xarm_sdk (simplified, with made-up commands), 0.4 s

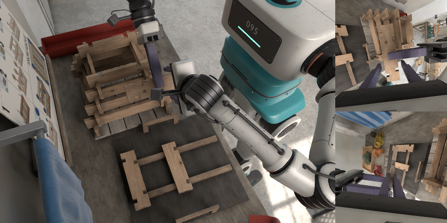R 432 -31 1094, 13 69 -71, -13 -69 -71, 11. L 400 -12 1097, -13 -70 -70, -13 -69 71, 72. Base. Camera 658 411 1709, -27 -47 -84, -87 49 1
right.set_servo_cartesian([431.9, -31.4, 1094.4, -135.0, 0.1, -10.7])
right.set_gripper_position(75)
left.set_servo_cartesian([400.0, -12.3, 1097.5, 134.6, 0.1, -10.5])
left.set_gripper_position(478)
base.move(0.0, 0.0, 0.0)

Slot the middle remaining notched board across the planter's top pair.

right.set_servo_cartesian([439.7, -48.4, 1095.5, -139.2, 0.0, -3.7])
right.set_gripper_position(2)
left.set_servo_cartesian([422.2, 15.4, 1101.3, 138.7, 0.1, -2.9])
left.set_gripper_position(412)
base.move(-0.2, 0.0, 0.0)
